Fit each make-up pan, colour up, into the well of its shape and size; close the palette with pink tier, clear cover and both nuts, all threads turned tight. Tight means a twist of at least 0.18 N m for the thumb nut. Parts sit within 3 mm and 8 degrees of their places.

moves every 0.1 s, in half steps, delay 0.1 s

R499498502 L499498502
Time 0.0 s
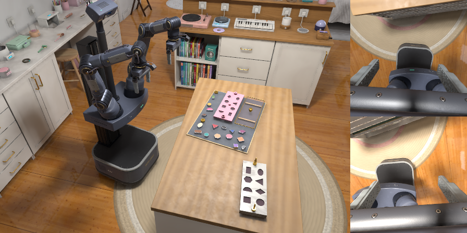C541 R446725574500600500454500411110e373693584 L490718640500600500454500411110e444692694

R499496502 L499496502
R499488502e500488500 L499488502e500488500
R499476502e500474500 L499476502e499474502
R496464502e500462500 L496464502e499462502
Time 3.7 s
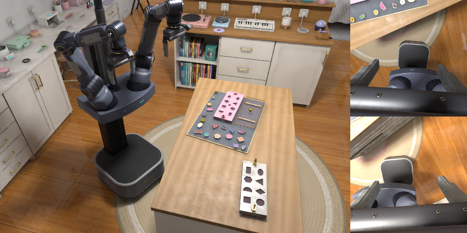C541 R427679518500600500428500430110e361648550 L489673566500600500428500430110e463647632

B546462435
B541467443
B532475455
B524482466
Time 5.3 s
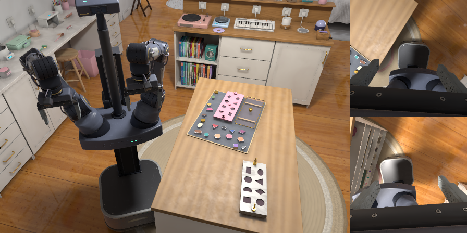C541 R379679446500600500402500481110e341648509 L458673453500600500402500481110e472647522

B553493439
R499496509 B545494448
B534496461
B523498474
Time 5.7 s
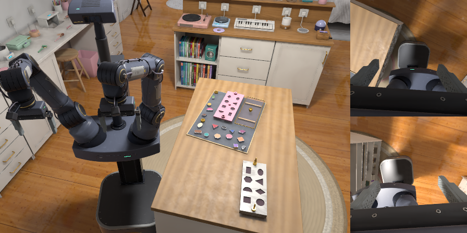C541 R363679432500600500400500496110e336648501 L442673427500600500400500496110e467647494

B511499488
hold
hold
hold
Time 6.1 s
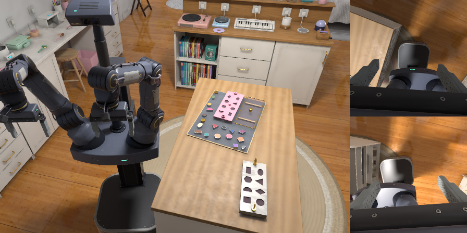C541 R361679432500600500400500498110e335648500 L440672424500600500400500498110e466647490

hold
hold
hold
hold
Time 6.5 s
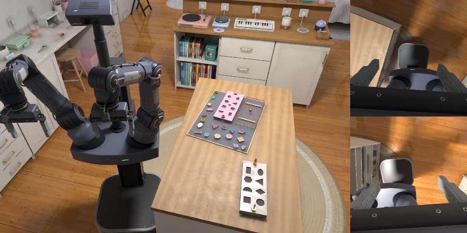C541 R361679431500600500400500498110e335648499 L440673424500600500400500498110e466647490

L515500521500494500460
L531502541500488500460
L548504563500482500460
L559508579500476500500
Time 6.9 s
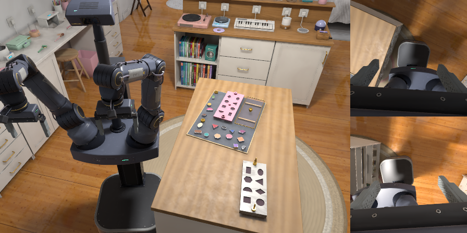C541 R361679431500600500400500498110e335648500 L445674431500600500401500490110e473645498

L566512588500474500500
L567514589500474500460
L566518588500472500460
L565522585500472500462
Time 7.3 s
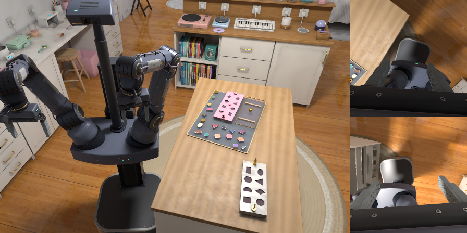C541 R361679431500600500400500498110e335648499 L459677450500600499405500470068e489647517

L565526585502474501500
L562526586502474501500
L562528586501474498500
L563532584501474498500
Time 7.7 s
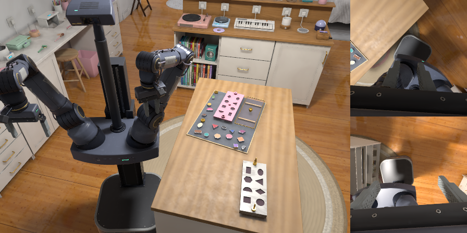C541 R361679431500600500400500498110e335648499 L472683468500600500412500452032e503655533

L565536585500472500500
L563536584500472500500e518548592
L560538582502474501500e489542601
L559542584503474499500e471542607
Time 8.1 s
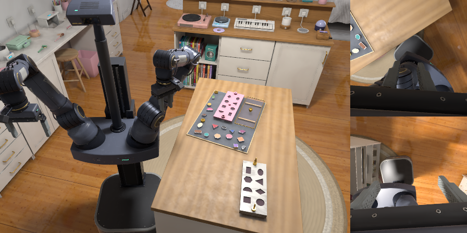C541 R361679431500600500400500498110e335648499 L486692486499600499424499435032e507666554

L556544580501474498500e466544597
L557546575501474498500e457544591
L559550576500474500500e436538588
L557554575500472500500e414528581
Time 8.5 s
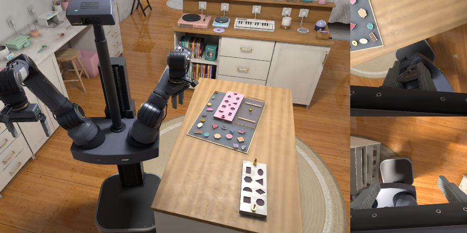C541 R361679431500600500400500498110e335648499 L498702502500600500438499422032e496675574

L553558573501474498500e401518565
L553562570501474498500e394508549
L552568568500472500500e394498531
L550572564500472500500e403490513
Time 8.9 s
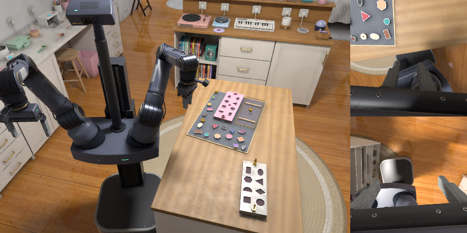C541 R361679431500600500400500498110e335647499 L509715517499600499455499411032e475678584

L545580561501472498500e433500510
L539582550501474498500
L534588540501476498500
R500500500 L526584530501478498500
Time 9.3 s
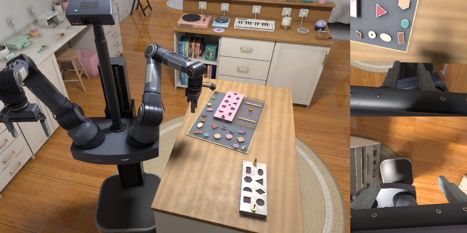C541 R361679431500600500400500498110e335648499 L517733529499600500473500404032e465679587

L514568518501482498500e500512507
L506546506499490497500
L503524499
L502506501500498500500
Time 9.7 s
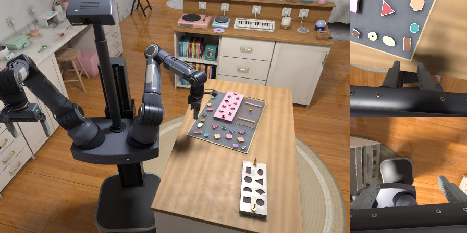C541 R361679431500600500400500498110e335648499 L519744532500600500481500402032e465681588

L500498500
hold
hold
hold
L506516501
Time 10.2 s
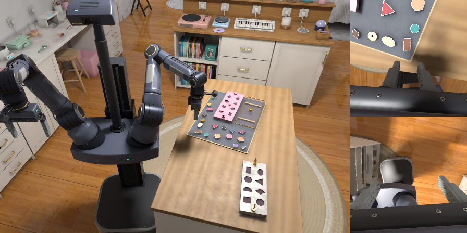C541 R361679431500600500400500498110e335648499 L519745532500600500482500402032e465681588

L512534503
L515560502500498500500e526510504
L513580501500496500500e534516507
L511586502e535518505
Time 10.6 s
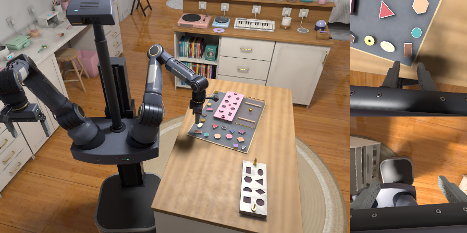C541 R361679431500600500400500498110e335648499 L522756532499600500483500401032e471683588

L507580500501496498500e536516503
L503562499
L502542501
L500528500498500499500
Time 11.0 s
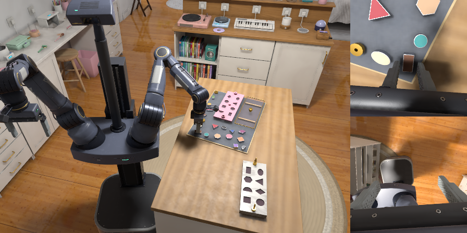C541 R361679431500600500400500498110e335648499 L523770532500600500485500401032e477686589

L500520500
L499512502
hold
hold
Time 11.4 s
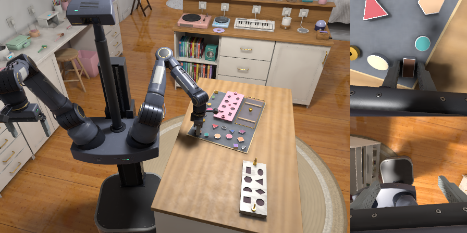C541 R361679431500600500400500498110e335648499 L523773532500600500485500401032e478687589

L498498499500500500468
hold
hold
hold
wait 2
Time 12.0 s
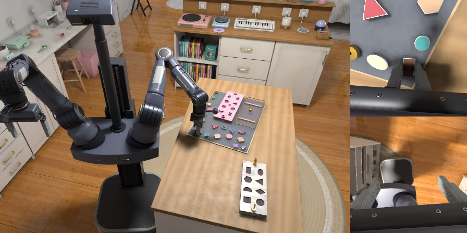C541 R361679431500600500400500498110e335648499 L523773532500600500485500401021e478687589

L500496500
L500478500
L504458498500498500500
L519454477500484500500e516476482
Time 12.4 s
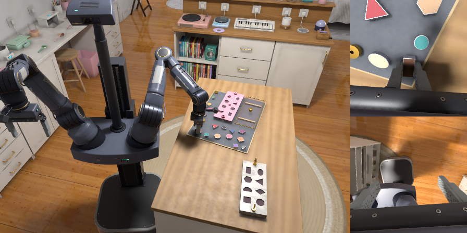C541 R361679431500600500400500498110e335648499 L524769532500600500486500401021e476685589

L536462454500470500500e550468465
L546476441500464500500e567464452
L549482436500462500500e571466446
L550488435500460500500e570468440
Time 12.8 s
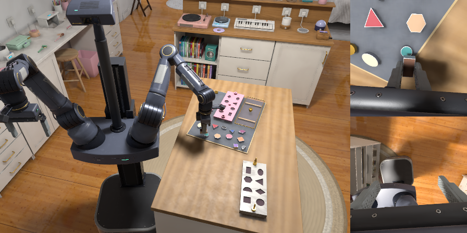C541 R361679431500600500400500498110e335648499 L533763521500600500511500401021e489677579

L549490436500462500500e564472439
L550492435498462499500e559476435
L549492436498462499500e555480435
L549492436498462499500e552484436
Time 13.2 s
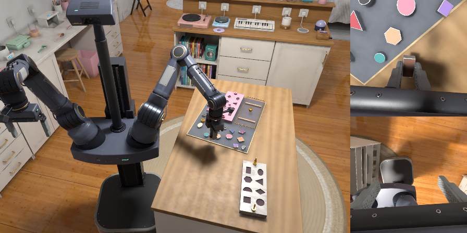C541 R361679431500600500400500498110e335648499 L544761507499600500538500408021e503672566

L550494435498462499500e551490433
L549496436500462500500e550496435
L548496438501462498500e548504438
L549498436501460498500
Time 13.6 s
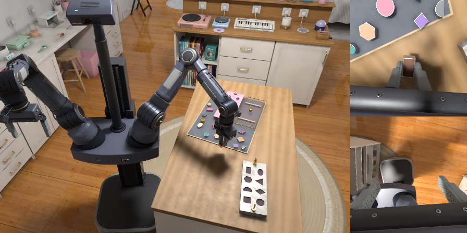C541 R361679431500600500400500498110e335648499 L555761493499600500563501422021e514671552

L550498435498462499500
L550498435498462499500
L549500436498462499500
L549502436501460498500
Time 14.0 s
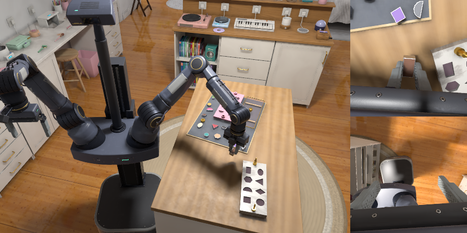C541 R361679431500600500400500498110e335648499 L566761479499600500583500444021e524676540

L548504438501462498500
L547506435498462499500
L547510440498464499500
L535514456499472497500
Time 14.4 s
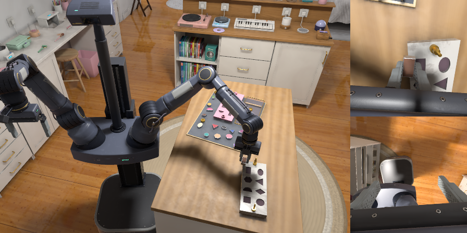C541 R362679431500600500400500498110e335648499 L577763466499600500595501469021e533684528

L520516472501482498500
L509510489498492499500
L501502498498498499500
hold
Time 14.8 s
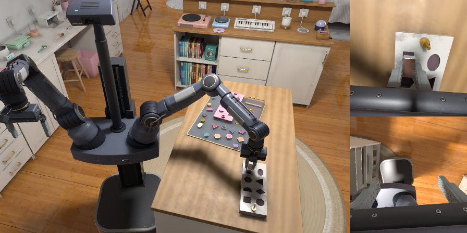C541 R362679431500600500400500498110e335648499 L580765462500600500597500477021e535688524

hold
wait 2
L498496503
L495494504
hold
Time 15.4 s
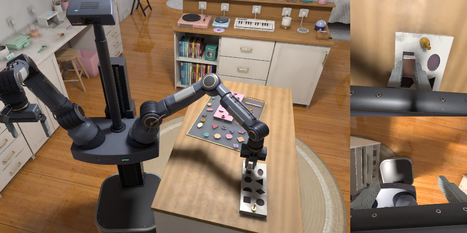C541 R362679431500600500400500498110e335648499 L580765462500600500597500477021e535687524

hold
L499498502
hold
L499504502
L498516503
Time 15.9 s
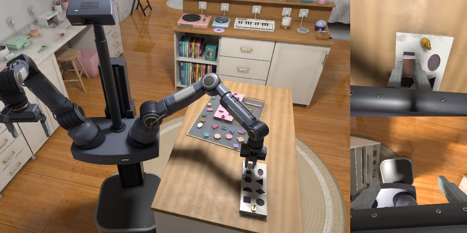C541 R362679431500600500400500498110e335648499 L580765462500600500597500477021e535687524

L496520502
L496516502
L497510501
L499508502
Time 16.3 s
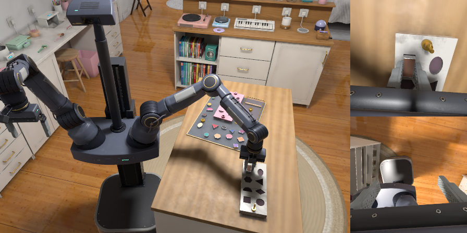C541 R362679431500600500400500498110e335648499 L579769462500600500597500477021e536689524

L499506502
hold
hold
L496498502500500500510
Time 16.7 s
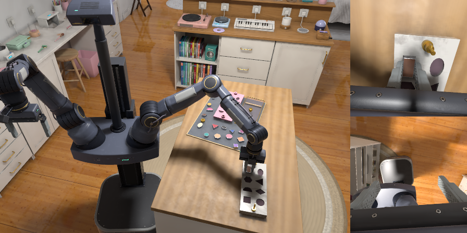C541 R362679431500600500400500498110e335648499 L579770462500600500597500477021e536690524

L496498502500500500506
hold
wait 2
L499498502
L499494502
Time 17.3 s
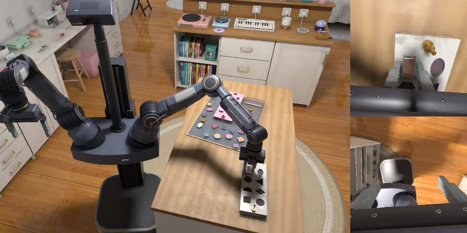C541 R362679431500600500400500498110e335648499 L579770462500600500597500477027e536690524

L499478502
L495462508500498500517
L482460536500494500500
L467468569500490500500
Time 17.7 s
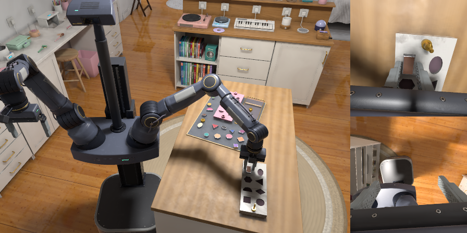C541 R362679431500600500400500498110e335648499 L579766463500600500598500478027e534685526

L458478590500488500500
L454484594500486500500
L452490597500486500500
L452494600499486502500e434448553
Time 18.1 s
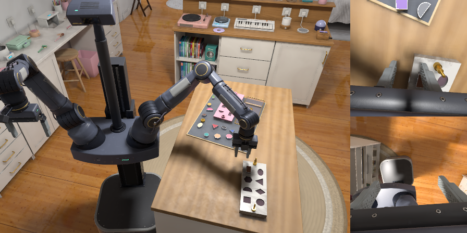C541 R362679431500600500400500498110e335648499 L570761481501600500599499487044e521672539

L452498600499486502500e433454548
L453500598500486500500e432456538
L453502598502486501500
L454506596501486503500
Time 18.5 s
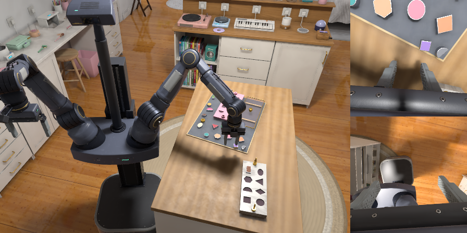C541 R361679431500600500400500498110e335648499 L560761502501600500600499497044e506662547

L456510593500486500500
L459514585500488500500e449484529
L469518561500492500500e471496524
L483520534500494500500e492504516
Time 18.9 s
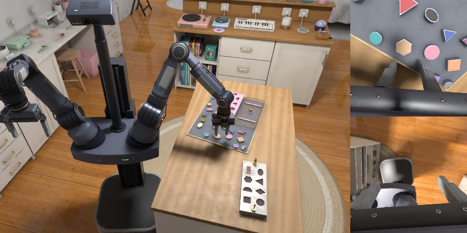C541 R361679431500600500400500498110e335648499 L550765521500600499600500507044e496659553

L493514515e501504506
hold
hold
hold
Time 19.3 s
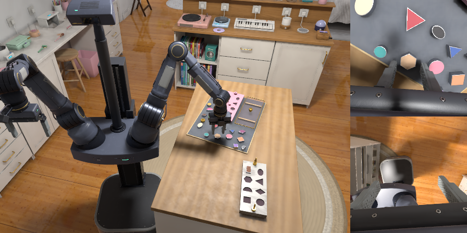C541 R361679431500600500400500498110e335648499 L549767523500600500600500508044e496659553

hold
hold
L500500500
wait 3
L497516501
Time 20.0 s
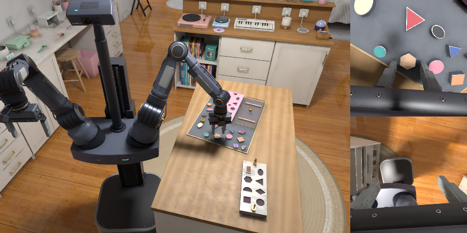C541 R361679431500600500400500498110e335648499 L549767523500600500600500508044e496659553

L497530501500498500500
L497530498
L498522499
L497512501
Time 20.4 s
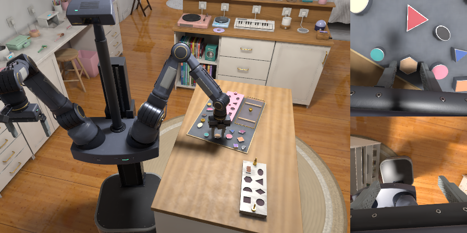C541 R361679431500600500400500498110e335648499 L549773523500600500600500509044e500661553

hold
hold
L499498502500500500460
L499498502500500500460
L500498500500500500460
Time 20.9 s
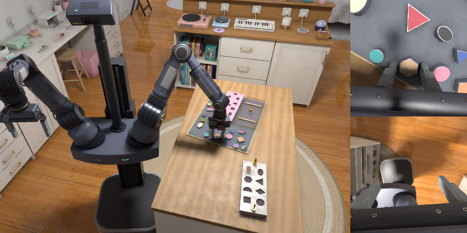C541 R361679431500600500400500498110e335648499 L549773523500600500600500509042e500662554

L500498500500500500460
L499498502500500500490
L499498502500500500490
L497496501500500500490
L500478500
